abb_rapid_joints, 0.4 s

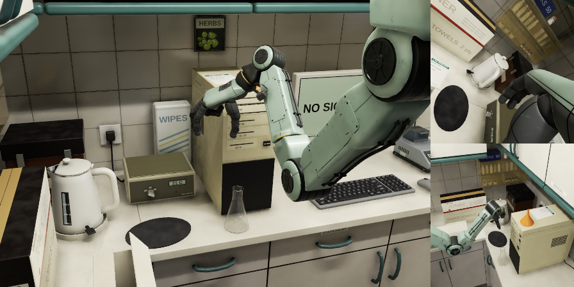R joints 45 33 105 36 -107 -53, 580 -329 349, 17 -16 -97, 91 42 9, 86, tips 20 4 149, 31 108 150, 8 109 150, -14 49 80. Torso joints 791. Camera 60 656 758, 43 -82 -38, -88 -47 1
MoveAbsJ [45.3,33.1,105.3,36.5,-106.6,-52.6], vmax, fine, tool0;
g_MoveTo 85.7;
Set_thumb [19.8,3.6,148.6];
Set_index [31.1,108.0,150.0];
Set_middle [7.9,108.9,149.8];
Set_ring [-13.5,48.5,79.9];
Set_torso [790.6];

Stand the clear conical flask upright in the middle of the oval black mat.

MoveAbsJ [50.7,28.2,97.7,41.6,-107.2,-77.7], vmax, fine, tool0;
g_MoveTo 76.3;
Set_thumb [19.8,8.8,148.7];
Set_index [30.3,102.9,150.0];
Set_middle [8.0,104.4,149.3];
Set_ring [-13.5,48.1,80.2];
